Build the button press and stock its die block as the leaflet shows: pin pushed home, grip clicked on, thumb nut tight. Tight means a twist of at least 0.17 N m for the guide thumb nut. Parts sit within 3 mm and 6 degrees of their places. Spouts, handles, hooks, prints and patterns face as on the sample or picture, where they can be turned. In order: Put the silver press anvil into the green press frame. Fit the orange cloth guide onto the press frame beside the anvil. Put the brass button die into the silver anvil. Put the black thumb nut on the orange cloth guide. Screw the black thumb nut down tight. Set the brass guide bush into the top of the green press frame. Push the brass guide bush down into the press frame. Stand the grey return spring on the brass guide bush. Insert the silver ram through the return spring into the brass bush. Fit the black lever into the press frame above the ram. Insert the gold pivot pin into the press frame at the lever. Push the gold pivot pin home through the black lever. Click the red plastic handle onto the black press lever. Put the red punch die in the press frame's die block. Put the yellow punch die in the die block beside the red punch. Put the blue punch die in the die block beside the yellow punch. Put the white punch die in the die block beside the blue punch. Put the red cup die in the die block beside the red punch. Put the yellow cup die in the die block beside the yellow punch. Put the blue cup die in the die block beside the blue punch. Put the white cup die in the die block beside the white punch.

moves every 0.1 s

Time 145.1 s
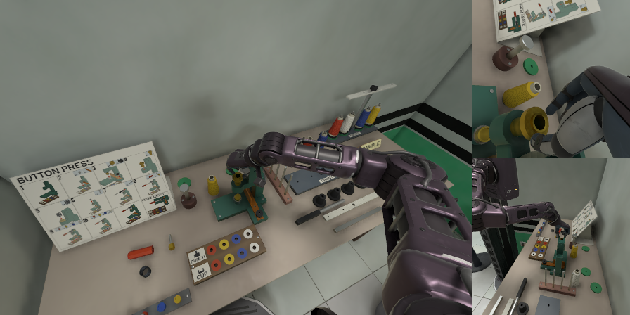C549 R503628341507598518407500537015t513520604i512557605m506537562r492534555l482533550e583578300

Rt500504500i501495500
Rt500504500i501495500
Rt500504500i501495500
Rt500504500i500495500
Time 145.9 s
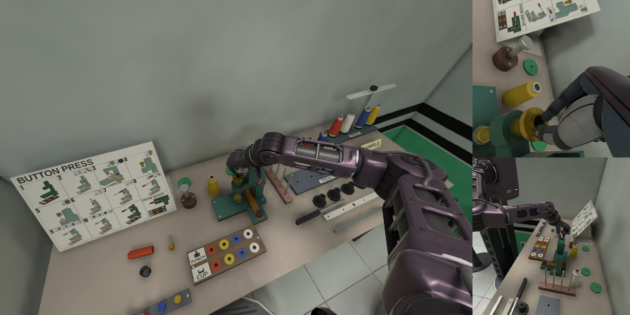C549 R503628341506598518407500537000t513530605i513548606m506537562r492534555l482533550e583578300

Rt500505500
Rt500505500
Rt500501500i500499500
Rt500505497i501494498l500500499
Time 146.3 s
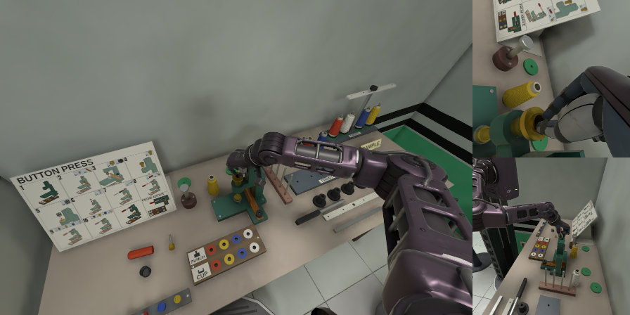C549 R503628341507598518407500537000t513534605i513549605m506537562r492534555l482533550e583578300

Rt500506497i501493498m500500498r500500498l501500498
Rm500500497
R499501499t501506498i501494498r500500498l501500498
R498502499t500500501i500499501m500500502r500499502l500500502
R499505499t500501501i500499501l500500502
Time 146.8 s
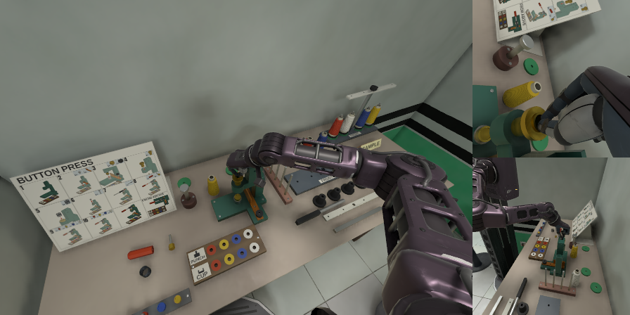C549 R503629341507598518407500537000t513536604i514546605m506537560r492534553l483533548e582578300

R499508499t500501501i500497501r500500502
R499511499t500501500i500499500
R499514499t501506498i501494498m500500499r500500499l500500499
R499518499t501511496i502489496m500500497r500500497l500500498
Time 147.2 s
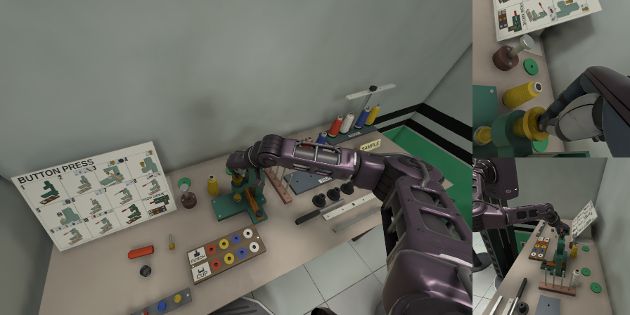C548 R502630342506598519407499537000t511538604i514545606m506537562r492534555l482533550e582580300

R500519500t502511496i502487495
R501519500m500500497l501500498
R501519500m500500497r500500498l501501498
R501518500r500500498
